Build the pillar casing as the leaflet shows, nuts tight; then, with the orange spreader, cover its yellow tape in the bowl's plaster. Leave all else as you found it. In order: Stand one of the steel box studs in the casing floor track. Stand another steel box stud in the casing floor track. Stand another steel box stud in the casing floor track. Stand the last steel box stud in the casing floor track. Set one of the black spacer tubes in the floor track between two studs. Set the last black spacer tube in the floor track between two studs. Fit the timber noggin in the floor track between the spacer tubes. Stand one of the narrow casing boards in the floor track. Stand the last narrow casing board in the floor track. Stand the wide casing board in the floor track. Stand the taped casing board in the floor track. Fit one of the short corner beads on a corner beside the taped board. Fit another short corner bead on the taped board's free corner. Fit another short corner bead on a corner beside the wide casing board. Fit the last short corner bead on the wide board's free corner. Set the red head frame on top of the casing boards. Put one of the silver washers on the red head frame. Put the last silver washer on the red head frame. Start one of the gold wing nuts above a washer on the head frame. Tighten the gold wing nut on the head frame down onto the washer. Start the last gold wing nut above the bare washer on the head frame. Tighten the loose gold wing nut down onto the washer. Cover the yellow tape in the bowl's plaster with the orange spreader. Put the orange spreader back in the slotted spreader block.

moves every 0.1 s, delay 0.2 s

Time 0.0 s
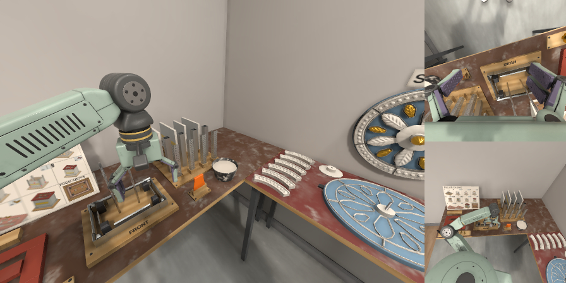C526 R460571323500600500410500457120e415543251 E475526

hold
R500497500
R500491500e500491500
R500482500e500482500
R500476500e500477500
R500474500e501477501
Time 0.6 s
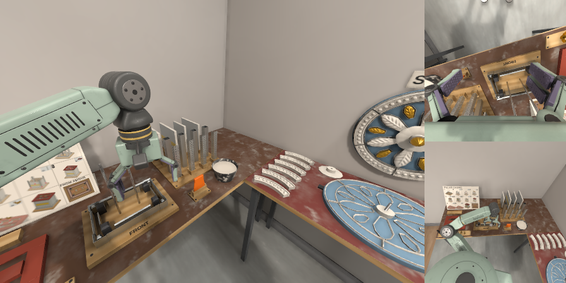C526 R460570323500600500410500457120e415542251 E475526

R500477500e501478500
R500480500e500480500
R500483500e499481500
R500490500e498486499
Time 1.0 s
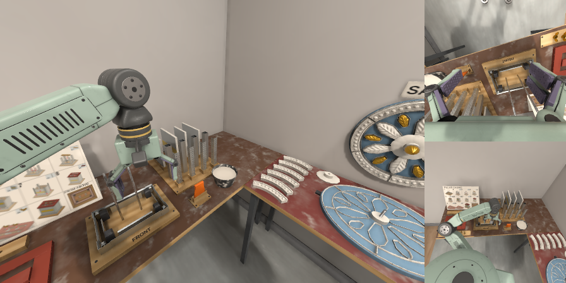C526 R460569323500600500410500457120e415542252 E475526

R500496500
R500500500
hold
hold
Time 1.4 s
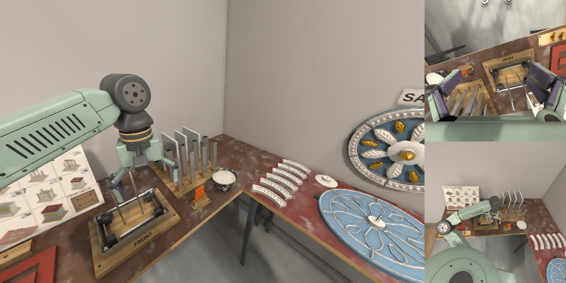C526 R460571323500600500410500457120e415543251 E475526

hold
B501499502
B503495506
B506490513
B509485520
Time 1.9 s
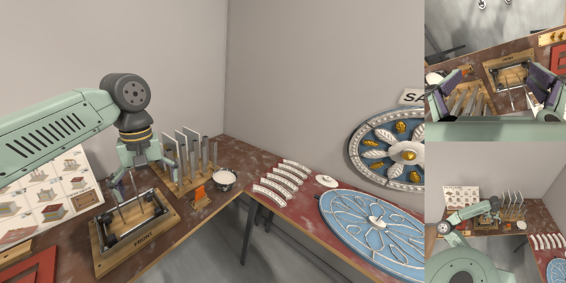C526 R460571323500600500410500457120e415543252 E475526

B513480527
B516475532
B519471538
B521468542
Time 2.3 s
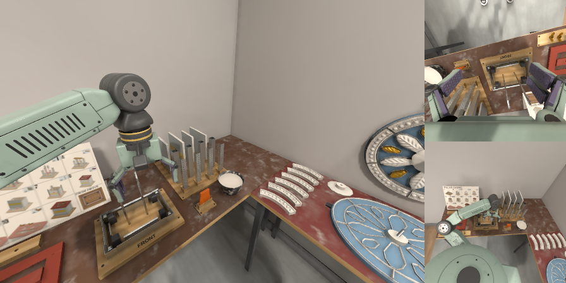C526 R460571323500600500410500457120e415543252 E475526

B524465547
B526463550
B527461553
B527459555
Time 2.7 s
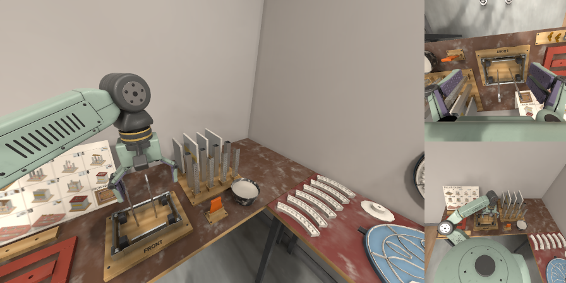C526 R460571323500600500410500457120e414543251 E475526

B528459555
B529458556
B528459555
B526461553
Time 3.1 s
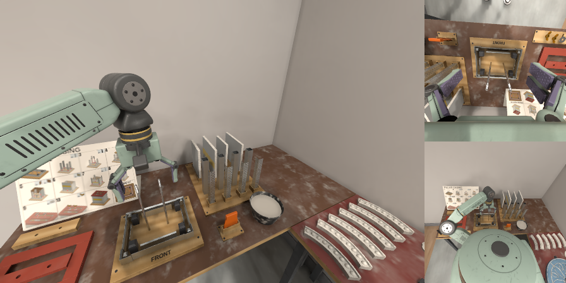C526 R460571323500600500410500457120e414543251 E475526

B525463551
B524465548
B522467543
B519471538
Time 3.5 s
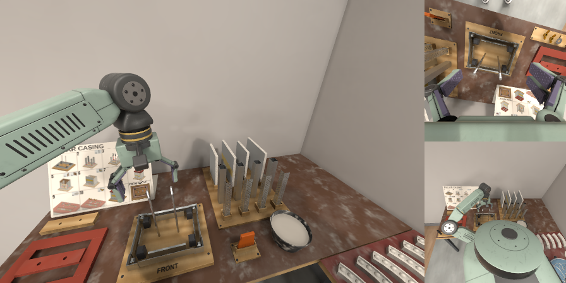C526 R460571323500600500410500457120e414543251 E475526

B516475533
B513480527
B510485521
B506490514
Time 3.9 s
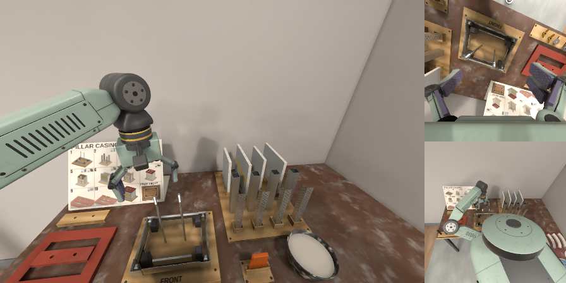C526 R460571323500600500410500457120e415543251 E475526

B503495507
hold
hold
hold
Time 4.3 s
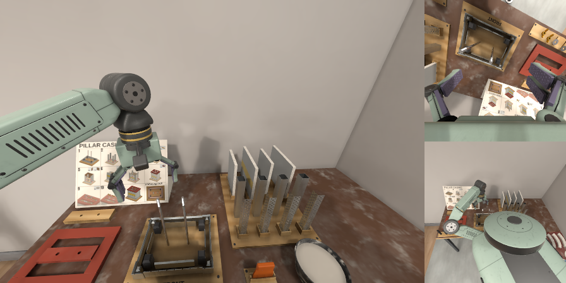C526 R460571323500600500410500457120e415543251 E475526

hold
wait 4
E504510
E514534
E525561
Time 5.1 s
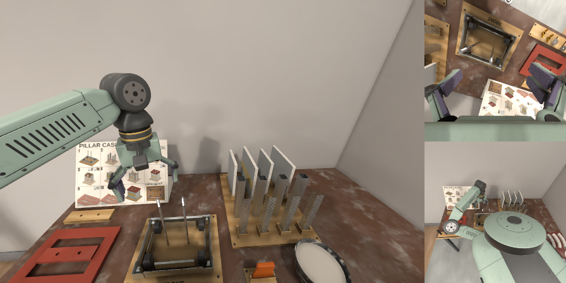C526 R460571323500600500410500457120e415543251 E475526

E531577
E528571
hold
hold
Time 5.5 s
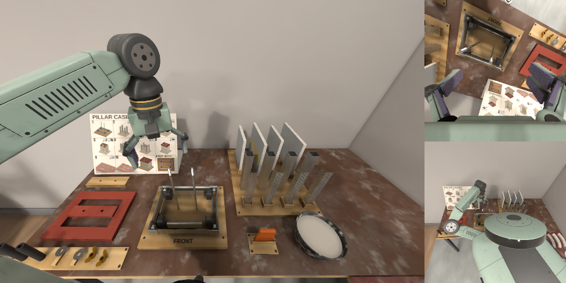C538 R468567327500600500406500465120e417538260 E479538

hold
hold
hold
hold
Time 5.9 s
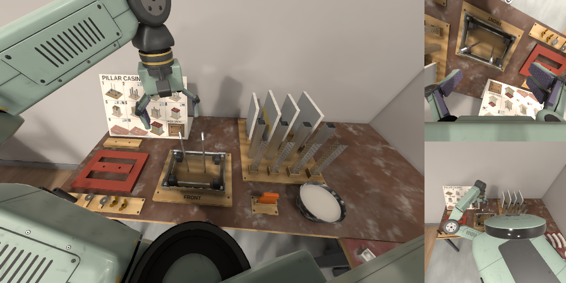C547 R474563331500600500404500471120e419535267 E483547

hold
R508501502500501500460
R518501505500503500460
R532502509500505500460
R545503513500507500460
R554504516500508500460e522496546
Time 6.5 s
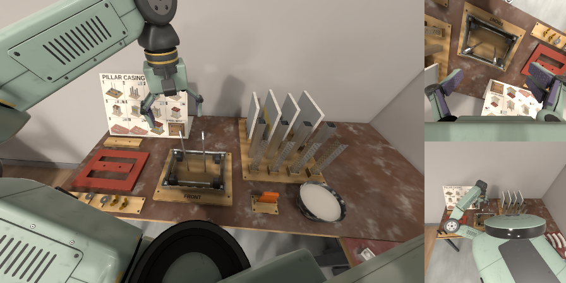C547 R476564331500600500404500472118e420534269 E483547

R557504516500508500460e526500550
R556505516500508499460e530498546
R556505516501508499465e532506549
R556507516501509499500e535509548
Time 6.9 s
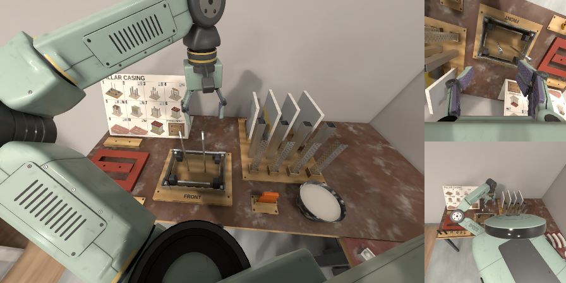C547 R499565338499600499401499483081e430532287 E483547

R555511517501509499500
R555513516501508499500
R553513515501507500500
R545511513500507500500
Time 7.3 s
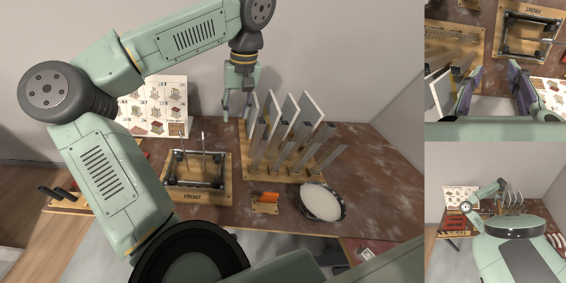C547 R523568344500600500400500496046e445533307 E483547

R535509511500506499500e529515525
R523506507501503499500e519517519
R515504505501502499500e511509510
R507502502
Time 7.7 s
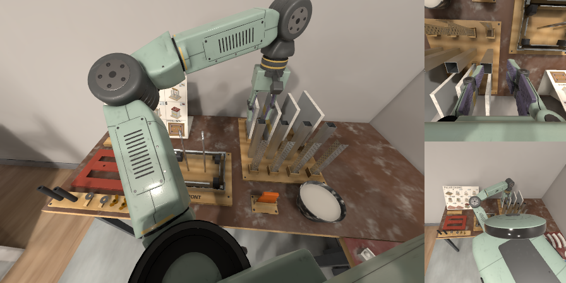C547 R542573350499600499400499506046e461536319 E483547

hold
hold
hold
R500507500
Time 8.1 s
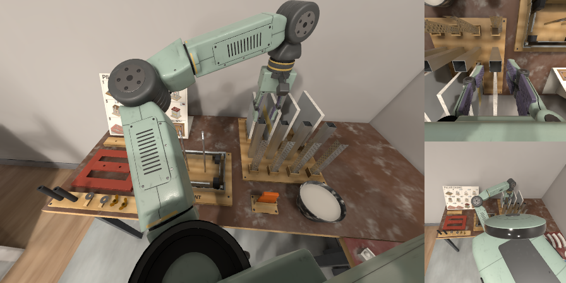C547 R546574351500600500400500508046e465538321 E483547

R500515500
R500522501
R500524500
R500519500
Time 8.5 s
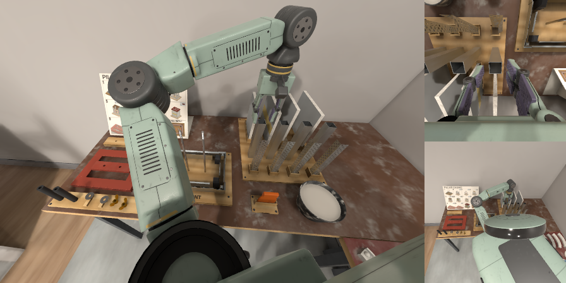C547 R546577351500600500400500508046e464539322 E483547

R500512500
R500505500
hold
hold
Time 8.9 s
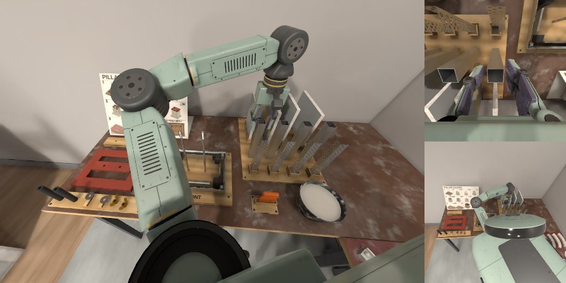C547 R546585351500600500400500508046e463543323 E483547

R500500500500500500469
hold
hold
hold
hold
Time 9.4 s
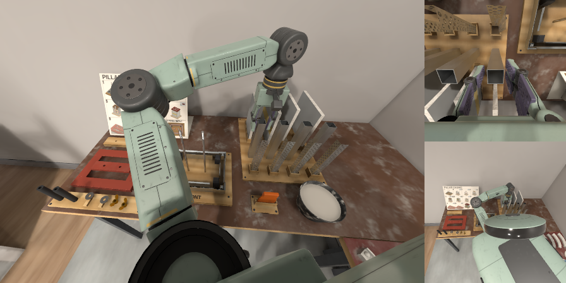C547 R546586351500600500400500508040e463543323 E483547

hold
hold
hold
hold
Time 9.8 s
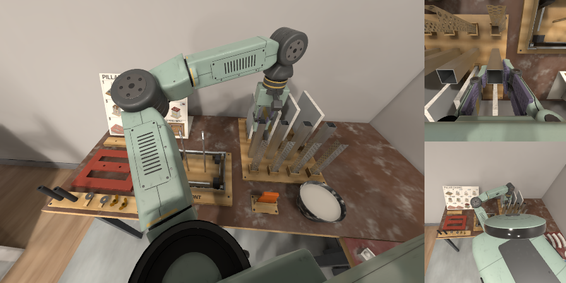C547 R546586351500600500400500508028e463543323 E483547

hold
R500491500
R500480500
R499468500
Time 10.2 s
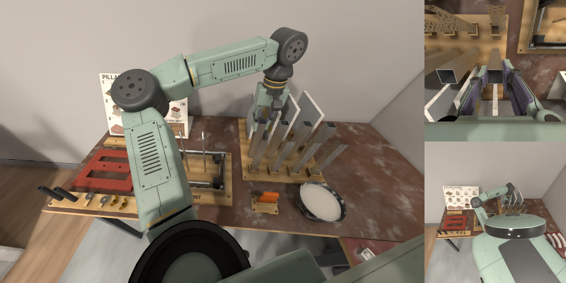C547 R546586351500600500400500508027e463543323 E483547

R496463500
R488471499
R478482500
R463493500
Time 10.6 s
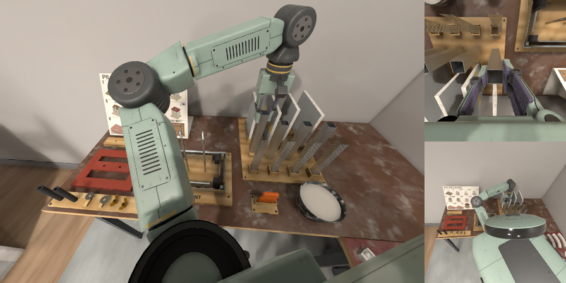C547 R546574351500600500400500508027e464538321 E483547

R451498499
R446500499
R445500499
R445500498e463509475
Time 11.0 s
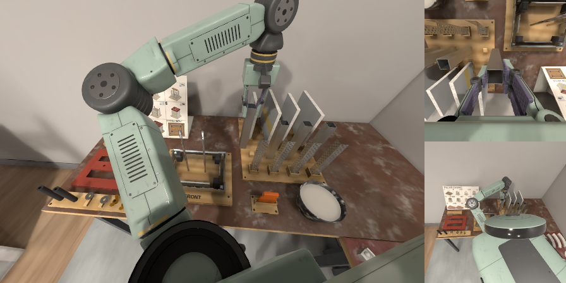C547 R531569351500600500400500508027e453539316 E483547

R444500497e464507471
R445500496e467498464
R445499495e470497462
R445499493e472502464
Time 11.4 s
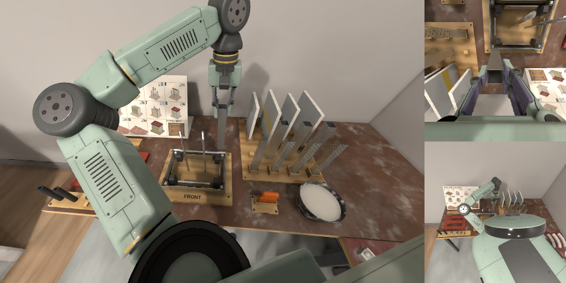C547 R507570350501600500400501508027e437543305 E483547

R445500491e475498459
R447500486e477498457
R450499479e478506460
R458499470e480502454
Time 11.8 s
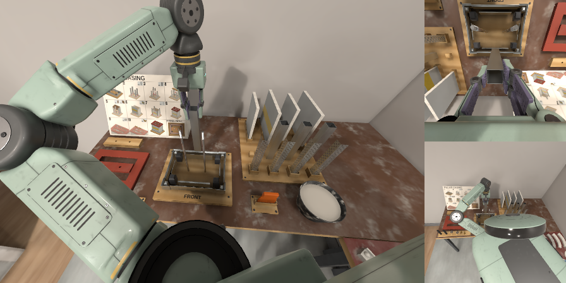C547 R484570347501600500400501508027e424542288 E483547

R468500463e485495449
R482501460e489498455
R492502460e491505464
R499504467e494506474
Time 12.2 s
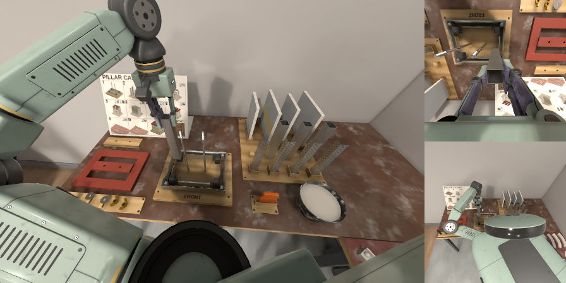C547 R466570335500600501400500508027e416543268 E483547

R502504475e496504481
R502503483
R502502489
R501501495
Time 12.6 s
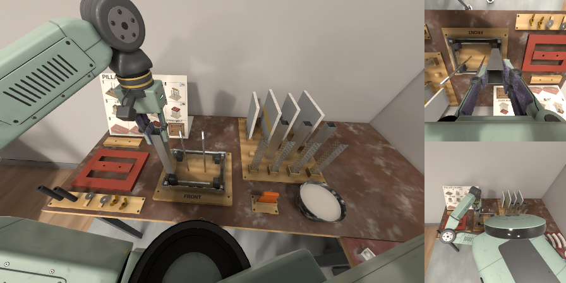C547 R464571321500600501400500508027e412545255 E483547

hold
hold
hold
R500506500e500499497
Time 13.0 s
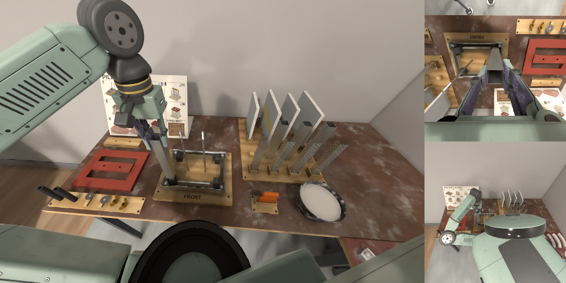C547 R464572318500600500400500508027e412546253 E483547

R500512500e500498492
R500518500e501496489
R500521500e500500491
R500520500e498505495
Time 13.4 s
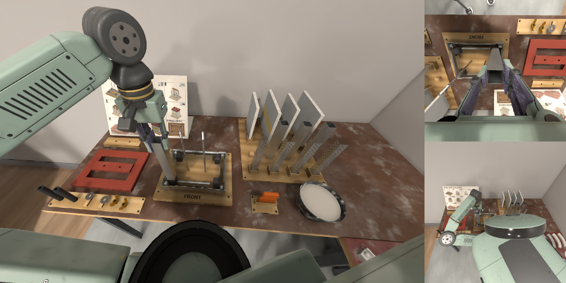C547 R464575318500600500400500508027e412545252 E483547

R500516500
R500510500
R500506500
hold
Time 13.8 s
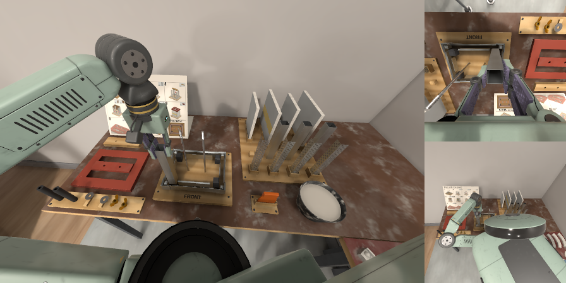C547 R464583318500600500400500508027e411547249 E483547

hold
R500501500500500500510
hold
R500500500
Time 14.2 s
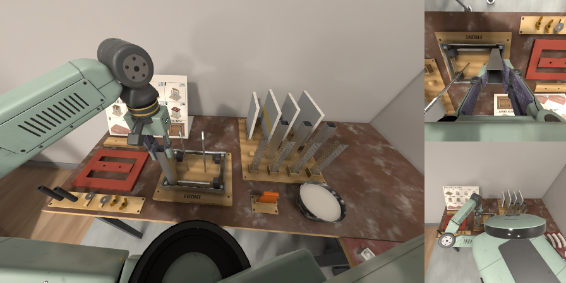C547 R464584318500600500400500508028e411547249 E483547

hold
R500498500
R500491500
R500480500
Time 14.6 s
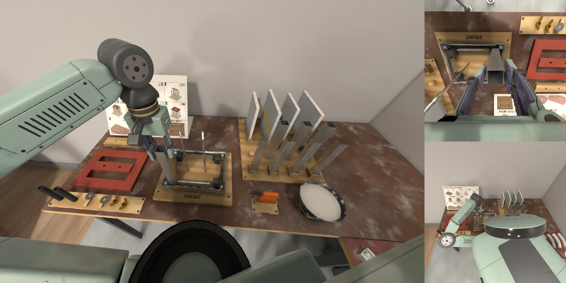C547 R464584318500600500400500508038e411547249 E483547

R500464500
R501455500500500500508e510477504
R505460502e511476506
R512472504e510480510
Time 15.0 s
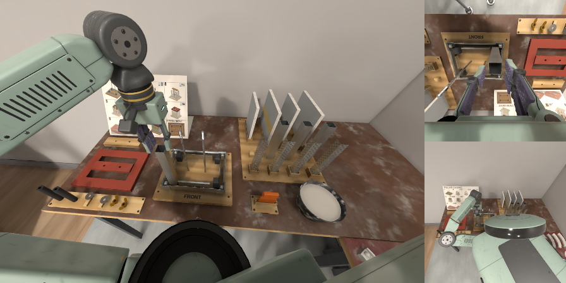C547 R464573318500600500400500508038e412544250 E483547

R525488508e511482518
R539498512e514481525
R551503516e514488542
R558505518e516493554
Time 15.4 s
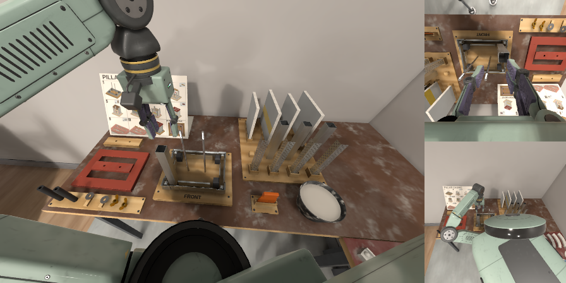C547 R472563321500600500400500508046e417535254 E483547

R561506519e520499561
R563506519e525505567
R562506519e531506564
R562507520e537505560
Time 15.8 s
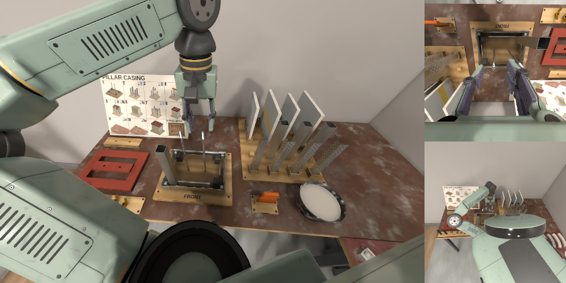C547 R497565328499600500400499508046e425531276 E483547

R562508519e541504554
R561508519e545507550
R561509519e548505543
R560509519e551510541
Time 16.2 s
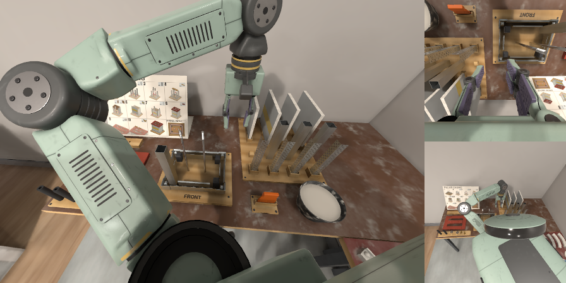C547 R523568336499600500400499508046e440532301 E483547

R560509519e553510536
R559509519
R552508517
R543506514
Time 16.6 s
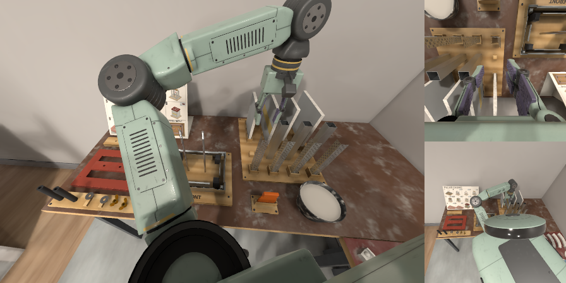C547 R549572344499600499400499508046e463535319 E483547

R528505510
R517503506
R508502504
hold
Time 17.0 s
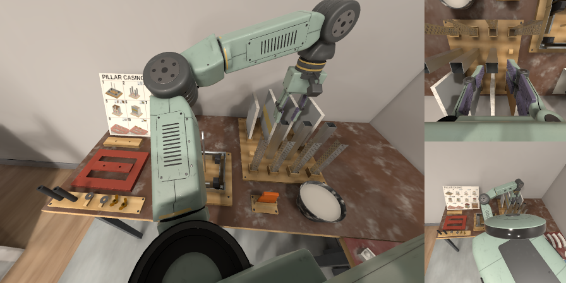C547 R564574348499600499400499508046e481536325 E483547

hold
hold
hold
hold
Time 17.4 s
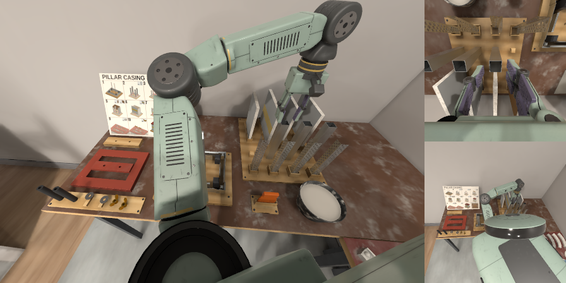C547 R566574349500600500400500508046e482536326 E483547

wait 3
R500507500
R500515500
R499522501
R500524500
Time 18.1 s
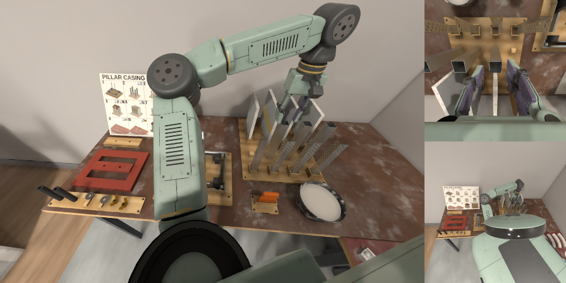C547 R566575349500600500400500508046e482537326 E483547

R500519500
R500512500
R500505500
hold
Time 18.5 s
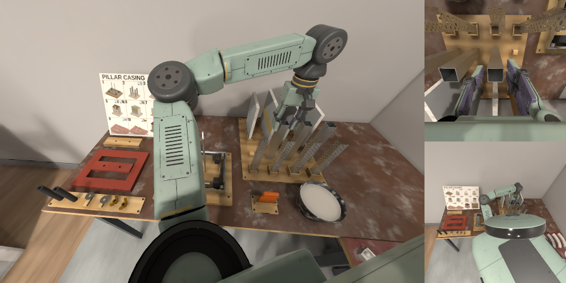C547 R566585349500600500400500508046e480541327 E483547

hold
R500500500500500500469
hold
hold
hold
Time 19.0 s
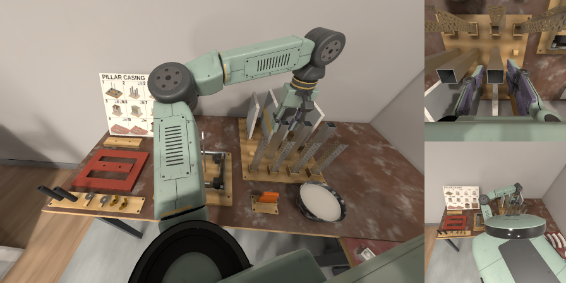C547 R566586349500600500400500508045e480541328 E483547

hold
hold
hold
hold
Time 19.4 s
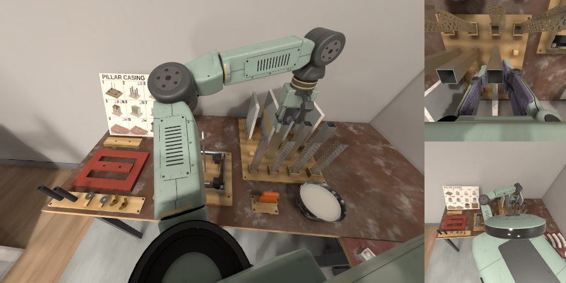C547 R566586349500600500400500508028e480541328 E483547

hold
hold
R500491500
R500481500
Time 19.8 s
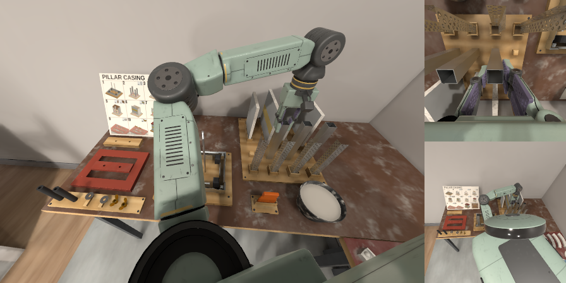C547 R566586349500600500400500508027e480541328 E483547

R499470500
R497464500
R490470499
R480481499
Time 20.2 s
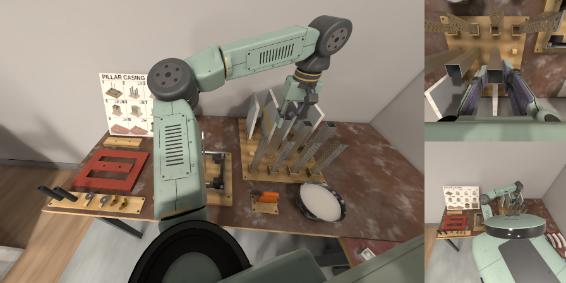C547 R566578350500600500400500508027e481538326 E483547

R465492499
R454498498
R448500498
R447499498e455504483
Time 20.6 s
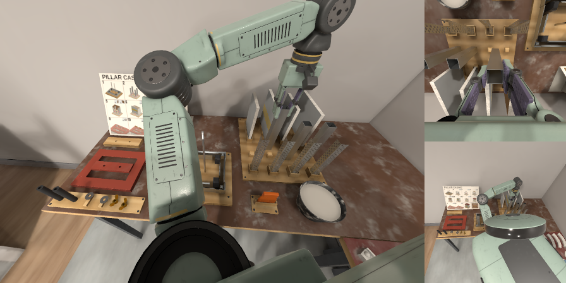C547 R560569349500600501400500508027e475535323 E483547

R447499497e458504481
R447500497e459507480
R446500497e460510478
R445500497e462512477
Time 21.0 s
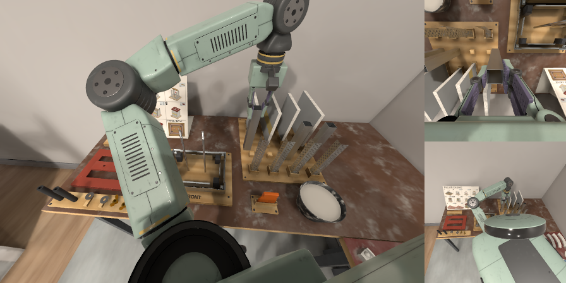C547 R535569348501600501400501508027e455538316 E483547

R446500497e465512476
R447500498e467503469
R446500498e469497463
R446499497e472499464
